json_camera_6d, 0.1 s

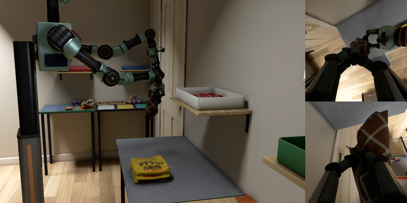R 39 -27 1842, 5 62 79, -100 1 5, 0, tips 0 -3 146, 12 5 147, -12 4 147. L 26 -222 1844, 19 96 19, -29 24 -93, 0, tips 0 1 144, 12 -3 146, -12 -2 146. Base. Camera 1413, 1 -98 -18
{"right": {"position": [0.039, -0.027, 1.842], "rotation": [-0.025, 0.788, -0.615, -0.999, 0.009, 0.053], "gripper": 0.000, "thumb": [0.000, -0.003, 0.146], "index": [0.012, 0.005, 0.147], "middle": [-0.012, 0.004, 0.147]}, "left": {"position": [0.026, -0.222, 1.844], "rotation": [0.939, -0.121, -0.323, -0.288, 0.241, -0.927], "gripper": 0.000, "thumb": [0.000, 0.001, 0.144], "index": [0.012, -0.003, 0.146], "middle": [-0.012, -0.002, 0.146]}, "base": [0.000, 0.000, 0.000]}

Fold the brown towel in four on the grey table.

{"right": {"position": [0.044, -0.033, 1.833], "rotation": [-0.011, 0.766, -0.642, -0.999, 0.024, 0.045], "gripper": 0.000, "thumb": [0.000, 0.023, 0.129], "index": [0.012, -0.015, 0.136], "middle": [-0.012, -0.019, 0.135]}, "left": {"position": [0.025, -0.222, 1.850], "rotation": [0.961, -0.151, -0.231, -0.194, 0.225, -0.955], "gripper": 0.000, "thumb": [0.000, -0.021, 0.129], "index": [0.012, 0.017, 0.135], "middle": [-0.012, 0.017, 0.135]}, "base": [0.000, 0.000, 0.000]}
